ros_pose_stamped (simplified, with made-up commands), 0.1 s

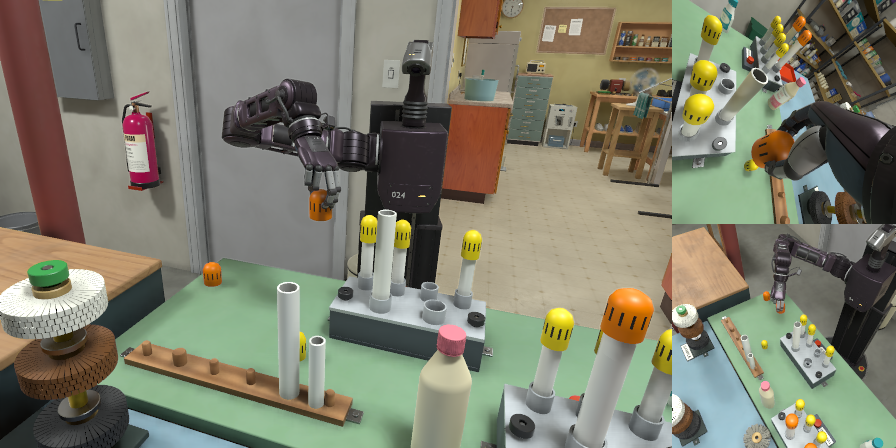R 479 -205 1179, 5 -6 -100, 79 61 0, 38, tips 13 13 104, 20 64 105, 6 64 105, -8 34 48, -18 35 43. Base. Camera 1281 -122 1451, -93 -6 -37, -8 100 3
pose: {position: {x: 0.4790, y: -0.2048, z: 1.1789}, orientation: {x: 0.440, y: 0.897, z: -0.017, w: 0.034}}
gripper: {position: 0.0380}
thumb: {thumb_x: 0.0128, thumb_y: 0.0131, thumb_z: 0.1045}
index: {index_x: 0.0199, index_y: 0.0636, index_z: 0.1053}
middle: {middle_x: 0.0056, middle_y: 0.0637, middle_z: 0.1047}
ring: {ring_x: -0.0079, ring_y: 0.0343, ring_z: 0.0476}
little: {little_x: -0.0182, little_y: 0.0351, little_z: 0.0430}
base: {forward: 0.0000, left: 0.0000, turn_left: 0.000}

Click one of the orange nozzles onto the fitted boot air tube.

pose: {position: {x: 0.4881, y: -0.1526, z: 1.2103}, orientation: {x: 0.440, y: 0.897, z: -0.015, w: 0.035}}
gripper: {position: 0.0230}
thumb: {thumb_x: 0.0138, thumb_y: 0.0259, thumb_z: 0.1025}
index: {index_x: 0.0190, index_y: 0.0566, index_z: 0.1041}
middle: {middle_x: 0.0055, middle_y: 0.0586, middle_z: 0.1032}
ring: {ring_x: -0.0089, ring_y: 0.0352, ring_z: 0.0476}
little: {little_x: -0.0180, little_y: 0.0351, little_z: 0.0430}
